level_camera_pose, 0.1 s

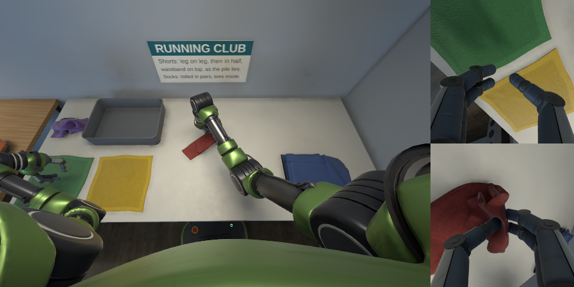R 11 740 494, 54 82 16, 79 -57 24, 3, tips 0 -9 142, 12 11 144, -12 11 145. L -670 691 235, 0 100 0, 61 0 79, 20, tips 0 19 145, 12 -18 147, -12 -18 147. Base. Camera 1619, 0 88 48, 100 0 0
R503685373554582516579443524003t500500500i500500500m500500500 L332673309500600500561500579020t500500500i500500500m500500500 B500500500

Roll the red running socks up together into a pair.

R502685373565573522569431523000t500523486i500481490m500479489 Li500501500
